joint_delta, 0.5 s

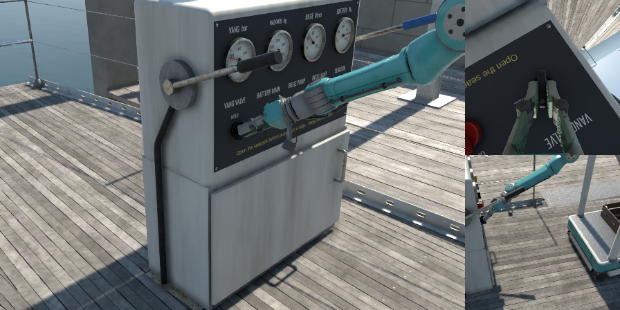R joints 6 37 24 75 -23 -54, 1113 -4 582, 80 29 -53, 1 87 49, 11. Camera 294 911 1068, 63 -66 -42, -72 -69 2

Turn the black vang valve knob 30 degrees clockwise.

R500504492502503503532
